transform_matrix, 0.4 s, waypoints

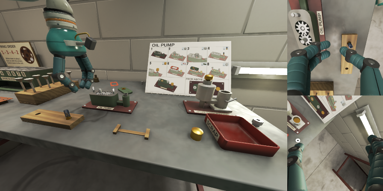R 475 -409 1133, 53 -20 -82, 52 -70 50, 126, tips 0 -75 146, 12 74 147, -12 74 147. L 489 195 931, 1 0 -100, -96 30 -1, 19, tips 0 18 145, 12 -18 146, -12 -18 146. Base. Camera 198 -1 1021, 92 -1 -39, -2 -100 0
right matrix: 0.674 0.516 0.528 0.475 0.690 -0.695 -0.202 -0.409 0.263 0.500 -0.825 1.133; gripper: 0.126; thumb: 0.000 -0.075 0.146; index: 0.012 0.074 0.147; middle: -0.012 0.074 0.147
left matrix: -0.295 -0.955 0.015 0.489 -0.955 0.295 0.003 0.195 -0.007 -0.013 -1.000 0.931; gripper: 0.019; thumb: 0.000 0.018 0.145; index: 0.012 -0.018 0.146; middle: -0.012 -0.018 0.146
base: 0.000 0.000 0.000

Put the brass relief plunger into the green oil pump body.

right matrix: 0.675 0.515 0.528 0.475 0.690 -0.695 -0.203 -0.409 0.263 0.501 -0.825 1.133
left matrix: -0.224 -0.975 0.005 0.444 -0.974 0.224 0.010 0.228 -0.011 -0.002 -1.000 0.915; thumb: 0.000 0.019 0.146; index: 0.012 -0.017 0.146; middle: -0.012 -0.017 0.146
